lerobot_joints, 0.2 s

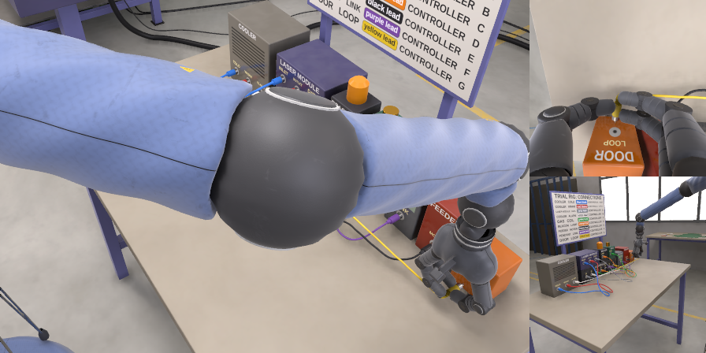R joints 79 68 -109 65 -56 7 14, 716 -828 49, 8 -1 -100, 23 97 1, 4, tips 0 -15 159, 15 9 161, -15 13 161. Torso joints 865. Base. Camera 94 -925 874, 53 47 -70, 66 -75 0
{"j1.pos": 78.8, "j2.pos": 67.7, "j3.pos": -109.1, "j4.pos": 64.9, "j5.pos": -56.1, "j6.pos": 7.3, "j7.pos": 14.1, "grip.pos": 2, "thumb_x.pos": 0.0, "thumb_y.pos": -15.0, "thumb_z.pos": 159.2, "index_x.pos": 15.2, "index_y.pos": 9.4, "index_z.pos": 160.5, "middle_x.pos": -15.2, "middle_y.pos": 12.8, "middle_z.pos": 161.1, "t1.pos": 864.8, "forward.pos": 0.0, "left.pos": 0.0, "turn_left.pos": 0.0}

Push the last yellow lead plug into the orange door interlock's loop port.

{"j1.pos": 78.5, "j2.pos": 67.4, "j3.pos": -109.1, "j4.pos": 64.6, "j5.pos": -55.4, "j6.pos": 6.7, "j7.pos": 14.0, "grip.pos": 0, "thumb_x.pos": 0.0, "thumb_y.pos": -2.9, "thumb_z.pos": 151.5, "index_x.pos": 15.2, "index_y.pos": 0.5, "index_z.pos": 154.7, "middle_x.pos": -15.2, "middle_y.pos": 0.2, "middle_z.pos": 154.4, "t1.pos": 864.8, "forward.pos": 0.0, "left.pos": 0.0, "turn_left.pos": 0.0}
